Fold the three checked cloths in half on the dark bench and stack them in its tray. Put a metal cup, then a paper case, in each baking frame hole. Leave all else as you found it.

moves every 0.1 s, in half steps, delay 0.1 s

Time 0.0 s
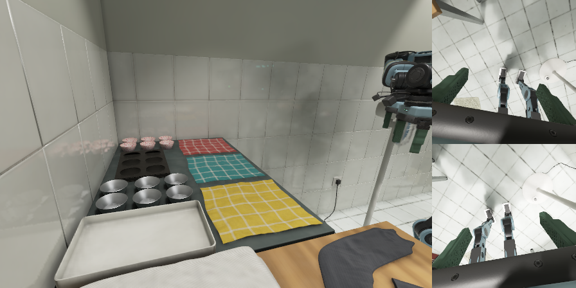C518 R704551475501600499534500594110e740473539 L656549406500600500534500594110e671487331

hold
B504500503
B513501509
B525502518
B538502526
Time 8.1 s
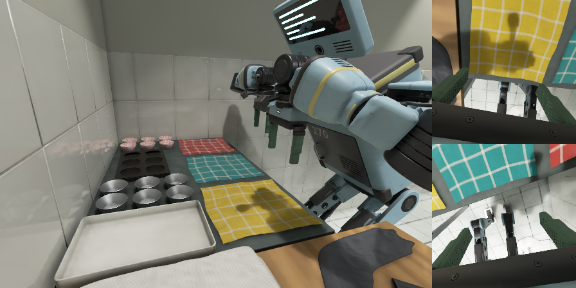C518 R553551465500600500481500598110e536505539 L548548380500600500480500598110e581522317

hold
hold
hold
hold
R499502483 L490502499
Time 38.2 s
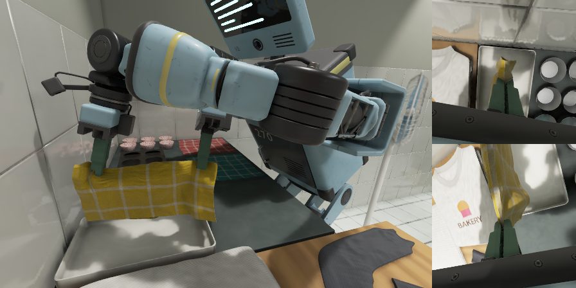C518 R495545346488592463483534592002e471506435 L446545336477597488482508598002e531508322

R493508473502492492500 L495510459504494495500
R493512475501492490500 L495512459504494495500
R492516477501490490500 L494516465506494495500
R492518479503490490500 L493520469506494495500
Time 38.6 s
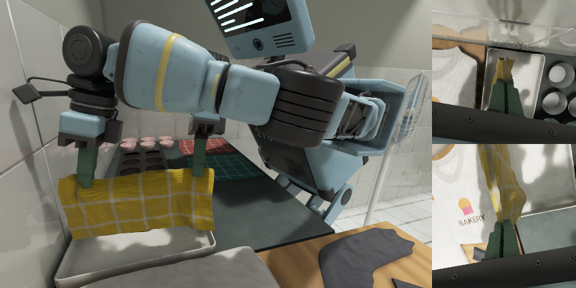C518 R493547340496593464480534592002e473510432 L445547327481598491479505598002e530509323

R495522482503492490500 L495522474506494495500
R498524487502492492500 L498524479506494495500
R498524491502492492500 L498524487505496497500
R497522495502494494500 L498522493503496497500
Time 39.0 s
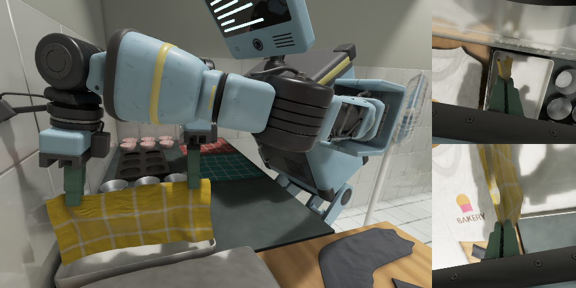C518 R492552337505594466476534591002e475514429 L444552322485599495474501597002e528512324

R499518498502496494500 L499518496
R501514498501496496500 L501514498502498499500
L501508498
R500502500
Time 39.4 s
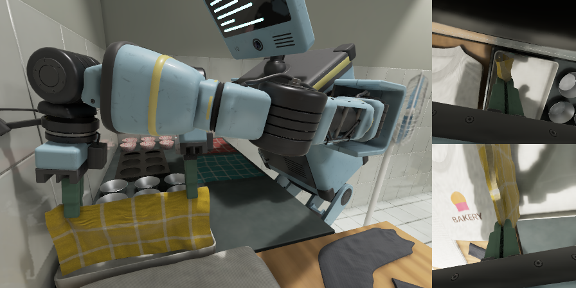C518 R492555336509594467474534590002e475516429 L444556321486599496473500596002e527513325

hold
hold
hold
hold
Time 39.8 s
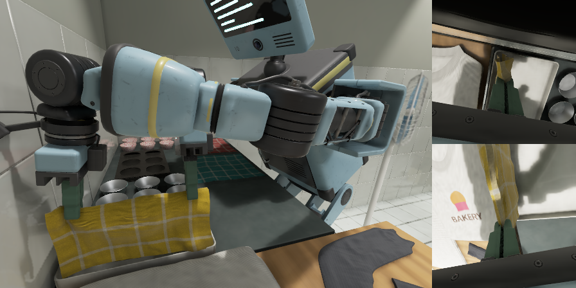C518 R492556336509594467474534590002e475516429 L444556321486599496473500596002e527513325

hold
hold
hold
hold
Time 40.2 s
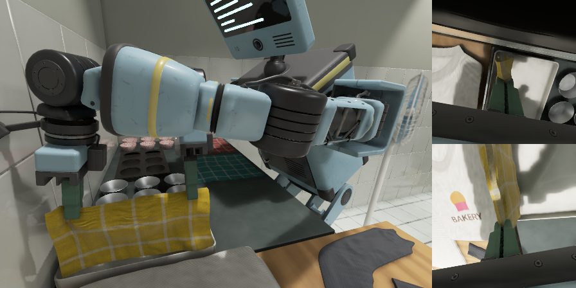C518 R492556336509594467474534590002e475516429 L444556321486599496473500596002e527513325

hold
hold
hold
hold
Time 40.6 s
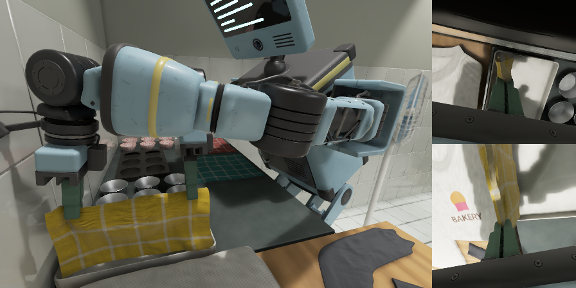C518 R492556336509594467474534590002e475516429 L444556321486599496473500596002e527513325

hold
hold
hold
hold
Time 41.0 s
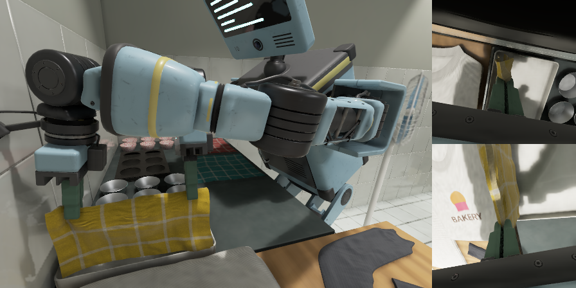C518 R492556336509594467474534590002e475516429 L444556321486599496473500596002e527513325

hold
hold
hold
R501502502 L499502502
R501506504 L499506504498500499500
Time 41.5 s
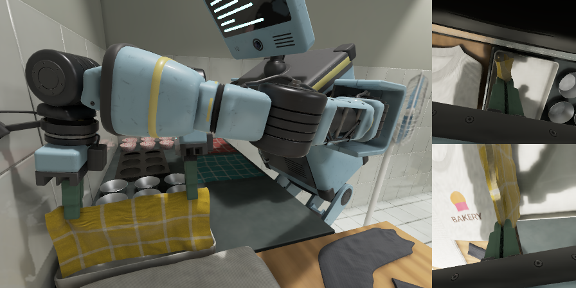C518 R492556336509594467474534590002e475516429 L444556321486599496473500596002e527513325

R498508506 L498508508
R498510508 L497510510498500499500
R497512512 L497512512498500499500
R496514513 L496514513496500499500
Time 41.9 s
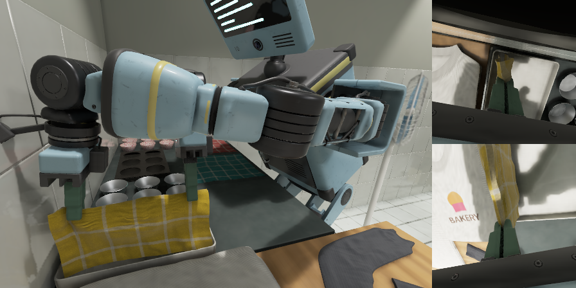C518 R491558338509594467474534590002e473518431 L443558323487599495473502596002e527514326

R495516515 L495516515496500499500
R494518519e485508516 L495518517496500499500
R494520521e481504523 L494520521496500499500
R493520523e481508522 L493520525496500499500
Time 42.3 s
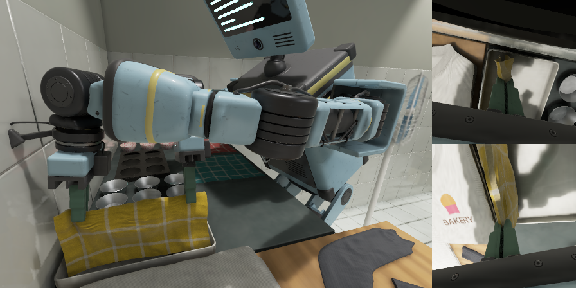C518 R490562342509594467474534590002e470519435 L442562327488599492473505596002e525515327

R493522525 L493524525496500499500
R492522527 L490522526496500499500
R492526529 L492526529494500498500
R491528531 L491526531494500498500
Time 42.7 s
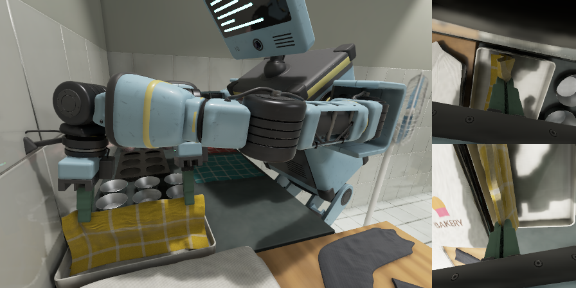C518 R489567348509594467474534590002e466523440 L440567333489599488473508596002e523518331

R491530531 L491528531496500499500
R492530529 L492530529496500499500
R492530527 L492530527496500499500
R492530527 L492530527496500499500
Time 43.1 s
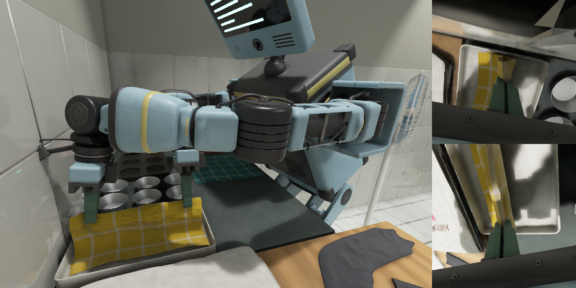C518 R487573354509594467474534590002e462527446 L438573339490598485473512596002e520520335

R493528525 L493530525496500499500
R493530523 L493528523496500501500
R494528519e490508520 L494526519496500501500
R495526517 L495526517496500499500
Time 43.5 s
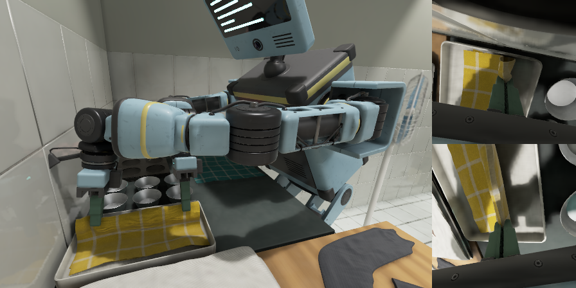C518 R485580359509594467474534590002e460530451 L437579344490598482473515595002e518523339

R495522515 L496524513
R497520512 L496520513498500499500
R497518510 L497518510
R498514508 L498514508498500499500
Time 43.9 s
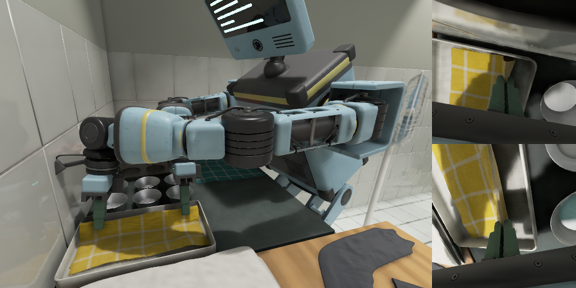C518 R485584362509594467474534590002e459533454 L436584347491598481473516595002e516526342

R499508504 L499508504498500499500
hold
hold
hold
R498502499500500500510 L501504498500500500510
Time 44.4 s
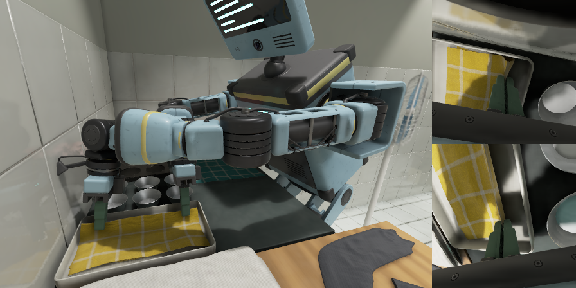C518 R485585362509594467474534590002e459533454 L436585348491597480473517595002e516526343

R499502498500500500516 L501504496500500500517
L501502496
R501498496 L501498498
hold
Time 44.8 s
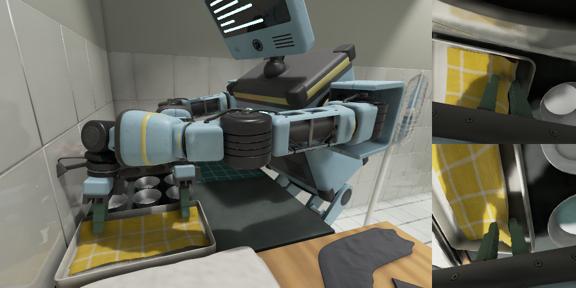C518 R484585362509594467474534590018e459533454 L436585347491597480473517595019e516526342

L500498500
hold
R500498500 L500498500
R499492502 L500492500
R499486504 L501484502
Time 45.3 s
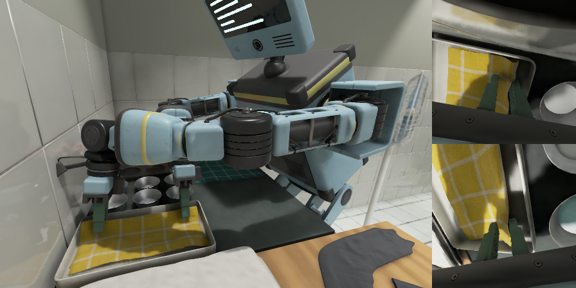C518 R484584362509594467474534590018e459533454 L436585347491597480473517595019e516526342

R498478508 L501476504
R500472508 L501472504
R500472506 L501472504
R501474504 L503474503
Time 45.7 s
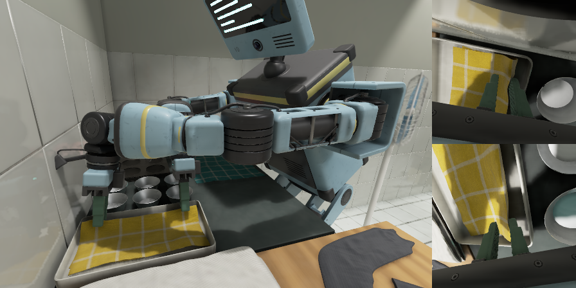C518 R484579363509594467474535590018e458530455 L436579348491597480473517595019e516523342

R500474506 L503474503
R502472507 L503472503
R505470510504496501500 L507470506502496499500
R507470512506492502507e501474496 L511470505504490499506
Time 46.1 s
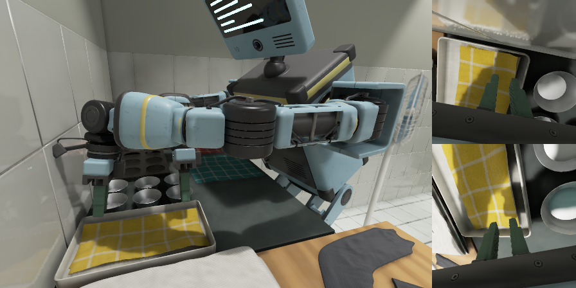C518 R485573365509594467474534590018e457527456 L437573349491598480473517595019e517520341

R510470515509486505500e502470494 L517470507506486500500
R513470520511484505513e503470490 L521470508507484498508
R518472524513482506500e502472492 L524472509509482496500
R519472527512482508518 L527472508509480498506
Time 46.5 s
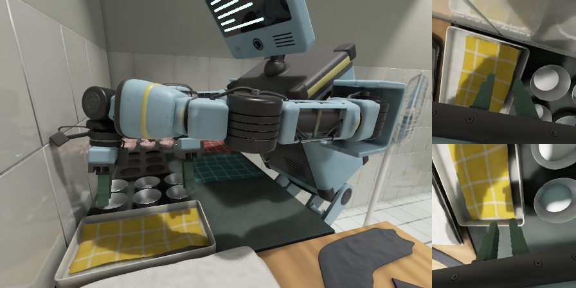C518 R487567369509596475464527589019e458521455 L441567351494599484463513592031e518517338

R523476530512482508500 L533476508509480498500
R526478531513482506506 L536476511509482498506
R528480533513482506500 L541480510509482498500
R529482536513482506505 L543482510509482498505
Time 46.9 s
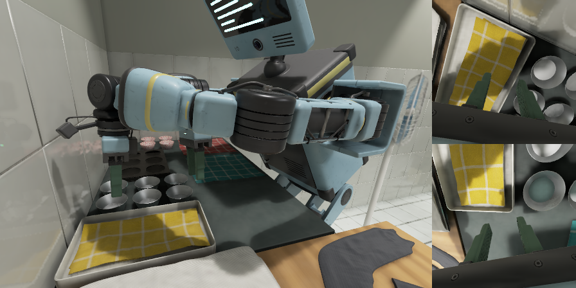C518 R491562374507598483452518586042e458517454 L447562352497599489452508587043e521515333

R531486536513482506500 L545486509509482498500
R531488536511484505504 L545488509509484498504
R530490534510486507500 L545492509509484498500
R530492534509486505504 L543494510507486498503
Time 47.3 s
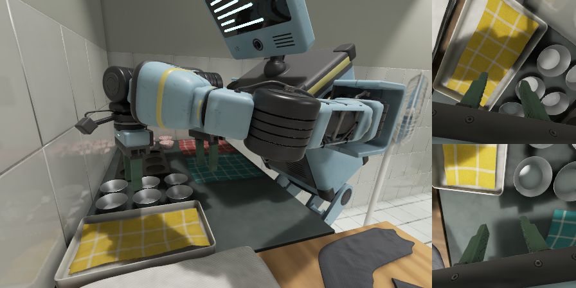C518 R499559383503600494439507579051e459512452 L458558355498600496439502580052e528516323

R530494532509488505500e503486497 L541494510507488498500
R526496526507490504500e503484497 L536496506505490497500
R514498515506494502500 L522498502502494499500
R505500506
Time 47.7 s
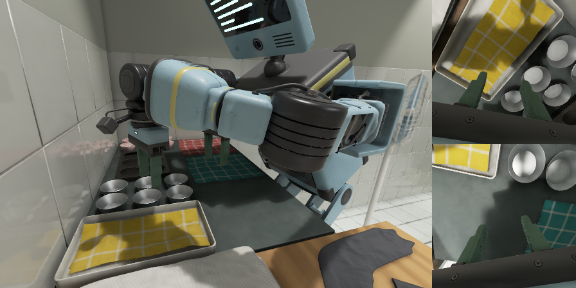C518 R505557389500600499432500574055e460510451 L467558356500600500433500574055e532517319

hold
hold
B499500499
B493498492
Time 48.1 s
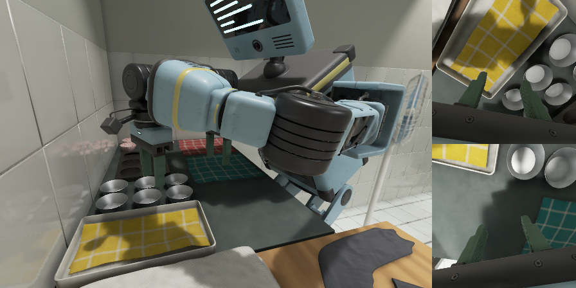C518 R505557389500600500432500574055e460510451 L467557356500600500432500574055e532517319

B483496478
B471493463
B461491449
B453490439
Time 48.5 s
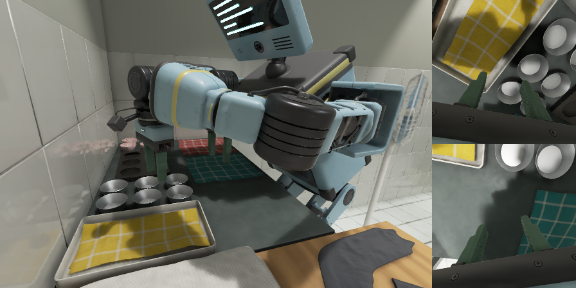C518 R507558401500600500438500579055e470510471 L467558371500600500439500579055e529517332

B447490432
B445489429
B446489430
R500500500 L500500500 B450490435
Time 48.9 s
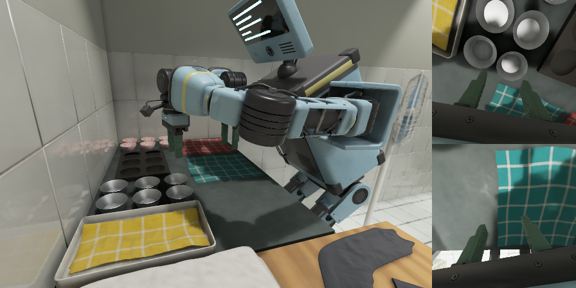C518 R520557431500600500456500590055e498510507 L474557410500600500456500590055e526517359

B456491443
B465493454
B476495468
B488497484
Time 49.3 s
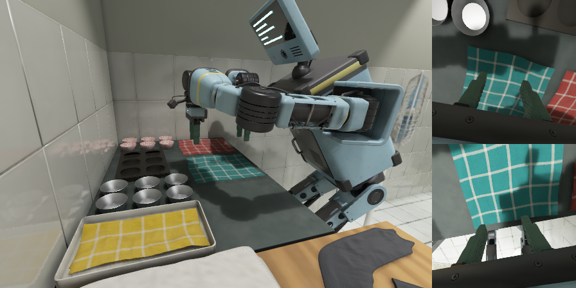C518 R534557453500600500471500596055e521510529 L485557439500600499471500596055e528517378

hold
hold
hold
hold
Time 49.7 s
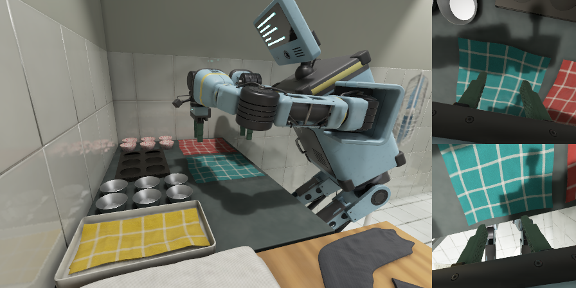C518 R534557454500600500472500596055e522510529 L486558441500600500473500596055e528517379

hold
hold
hold
R500512500 L500512500
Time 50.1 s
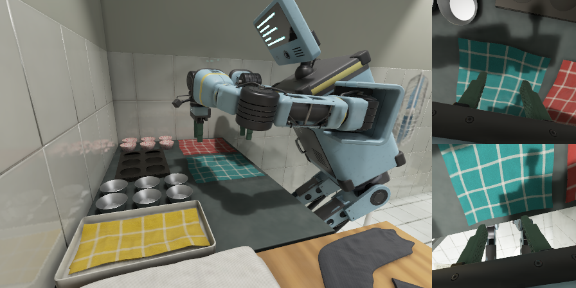C518 R535557454500600500472500596055e522510529 L486557442500600500473500596055e528517379

R500526500 L501526498
R500538500 L501540498
R498546499 L501548498
R499554502 L501554498
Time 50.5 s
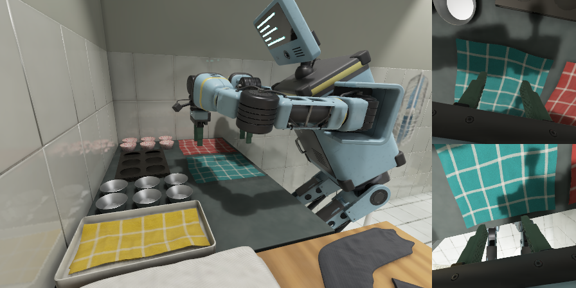C518 R535563454500600500472500596055e522514530 L486564441500600500473500596055e528521378

R499560502 L501558498
R500560500 L501560498
R500558500 L501560498
R500554500 L501554498
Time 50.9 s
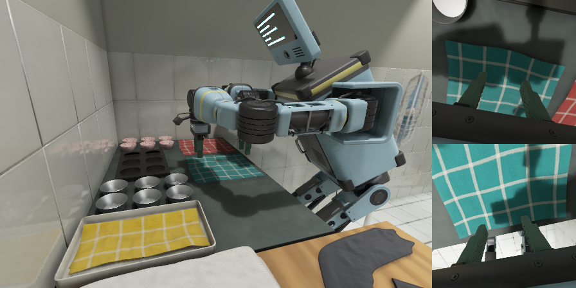C518 R535576454500600500472500596055e522522530 L486576441500600500473500596055e528527377

R499548502e501518498 L500546500
R499538502e501512498 L500538500
R500530500 L500530500
R500522500 L500522500
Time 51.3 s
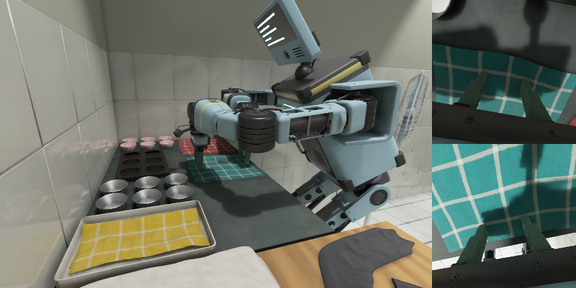C518 R535586455500600500472500596055e522526530 L486586441500600500473500596055e529532377

R500516500 L500516500
R500508500 L500508500
R500504500 L500504500
hold
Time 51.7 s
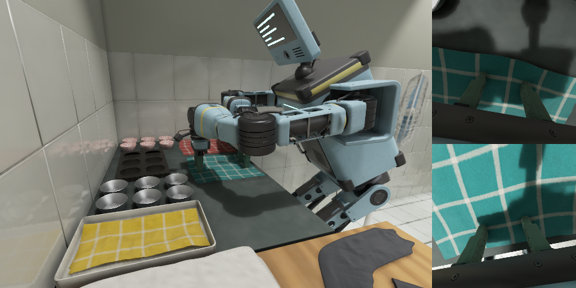C518 R535589454500600500472500596055e522527530 L486589441500600500473500596055e529533377

R500504500
hold
hold
R500504500500500500493 L500504500501500498494
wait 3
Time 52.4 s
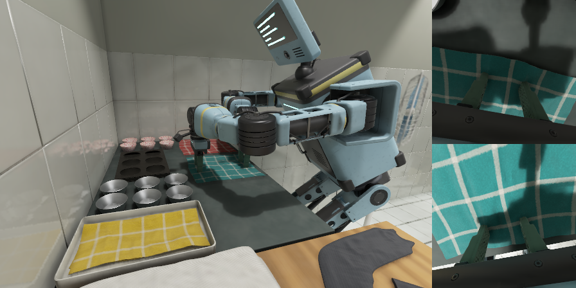C518 R535589454500600500472500596049e522527530 L486589441500600500473500596049e529533377

R500504500502500501494 L498504499500500500493
hold
hold
R498504501500500500500
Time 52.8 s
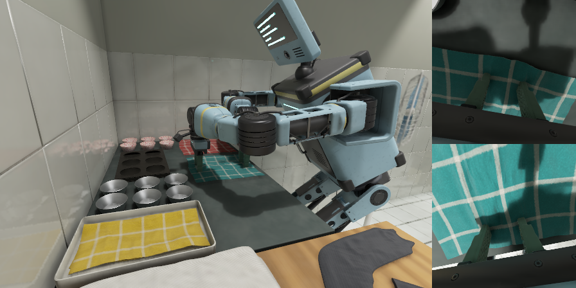C518 R535589454500600500472500596044e522527530 L486589441500600500473500596043e529533377

R498504501500500500494 L500504500500500500494
hold
L498504499
hold
R499504502500500500493 L498504499500500500494
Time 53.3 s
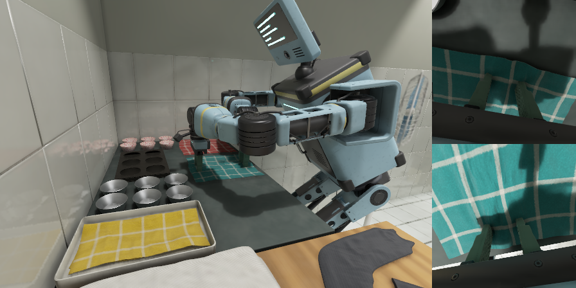C518 R535589454500600500472500596038e522527530 L486589441500600500473500596038e529533377

hold
hold
hold
R498504501502500501495 L500504500500500500493
hold
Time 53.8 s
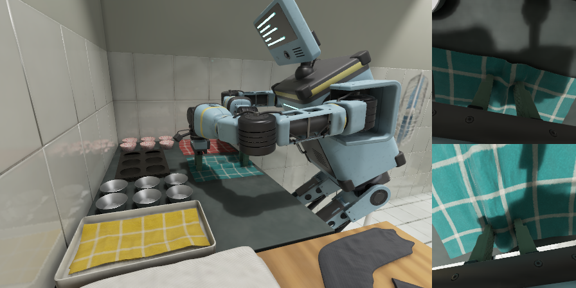C518 R535589454500600499472500596028e522527530 L486589441500600500473500596027e529533377

hold
hold
R498504501500500500493 L498504499500500500494
hold
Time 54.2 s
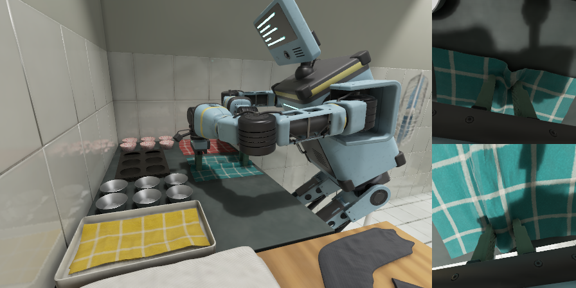C518 R535589454500600500472500596022e522527530 L486589441500600500473500596022e529533377

hold
hold
R498504501502500501494 L498504499500500500494
hold
hold
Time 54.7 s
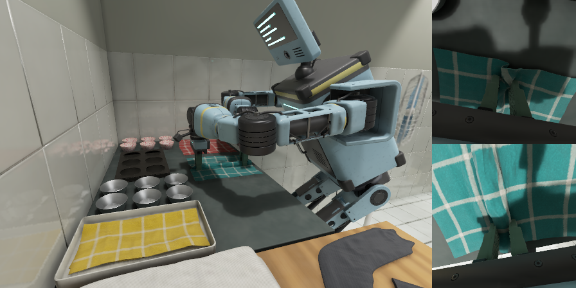C518 R534589454500600500472500596016e522527530 L486589441500600500473500596016e529533377

hold
R499504502500500500494 L498504499500500500494
hold
R498504501
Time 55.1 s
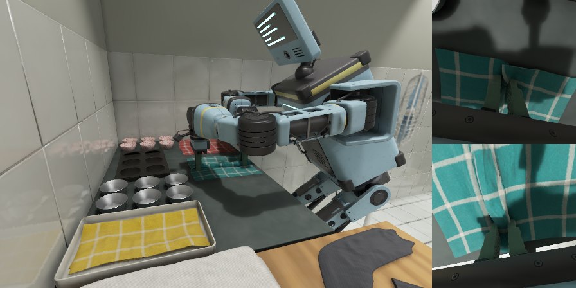C518 R534589454500600500472500596013e522527530 L486589441500600500473500596012e529533377

hold
R498504501500500500493 L498504499500498500496
R498504501500500500493
L498504499500500500500
hold
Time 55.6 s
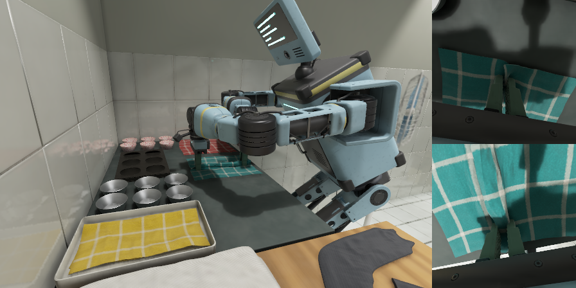C518 R534589454500600499472501596011e522527530 L486589441500600500473500596006e529533377

R499504502502500501494
hold
R498504499
hold
hold
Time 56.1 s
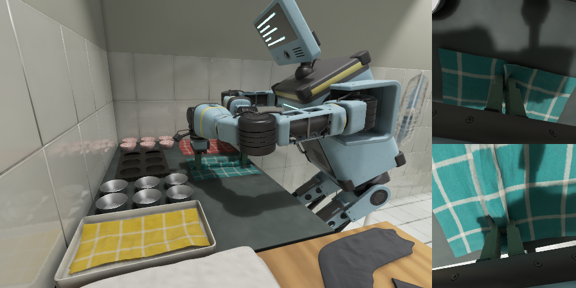C518 R534588454500600500472500596011e522527530 L486589441500600500473500596006e529533377

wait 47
R500498500 L498498499
R500492500 L498492499
R500484500 L498482499500500500495
R500476500 L501474498
